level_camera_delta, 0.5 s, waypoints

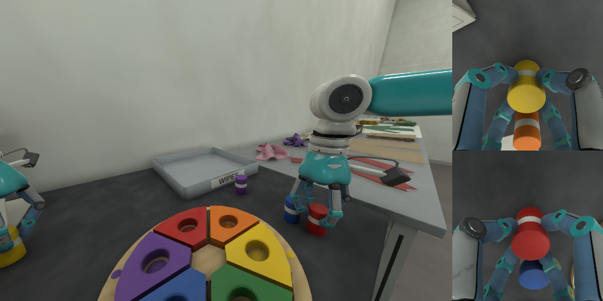R 182 200 260, 1 100 0, -100 1 6, 29, tips 0 -22 122, 27 0 123, 0 20 121, -18 0 121. L -357 200 194, 1 100 -1, 49 1 87, 29, tips 0 20 123, 22 0 123, 0 -22 123, -21 0 123. Base. Camera 242, 0 27 96, 100 0 0

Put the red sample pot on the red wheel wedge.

R500478500500500500485t500506498i493499499m498494498r503499499 L500500500500500500485t500491496i486498494m501514494r512498495 B500500500
